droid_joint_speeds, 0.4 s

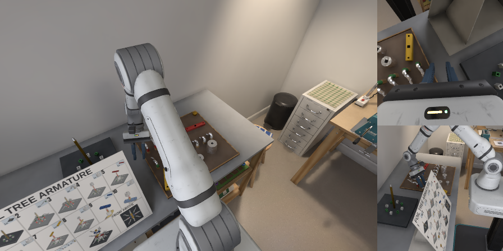R joints 4 46 101 15 65 8, 500 21 93, -48 28 -83, 40 91 7, 28. Torso joints 529. Base. Camera -10 104 781, 57 -39 -72, -57 -82 0

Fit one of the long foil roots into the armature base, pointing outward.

[-0.04, -0.19, 0.35, -0.63, -0.25, -0.41, 0.75, 0.000, 0.000, 0.000, 0.000]
